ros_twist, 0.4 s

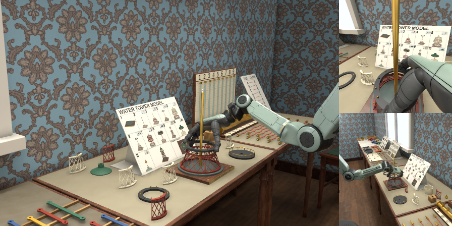R 713 -6 876, 1 58 -82, 100 1 2, 115, tips 19 -19 144, 27 133 145, 5 131 148, -16 124 146. Base. Camera -58 1251 1348, 59 -78 -22, -80 -60 1

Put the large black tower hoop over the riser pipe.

twist: {linear: {x: 0.000, y: 0.001, z: -0.009}, angular: {x: -0.01, y: 0.04, z: 0.00}}
gripper: {position: 0.115}
thumb: {thumb_x: 0.000, thumb_y: 0.000, thumb_z: 0.000}
index: {index_x: 0.000, index_y: 0.000, index_z: 0.000}
middle: {middle_x: 0.000, middle_y: 0.000, middle_z: 0.000}
ring: {ring_x: 0.000, ring_y: 0.000, ring_z: 0.000}
cmd_vel: {linear: {x: 0.000, y: 0.000}, angular: {z: 0.000}}
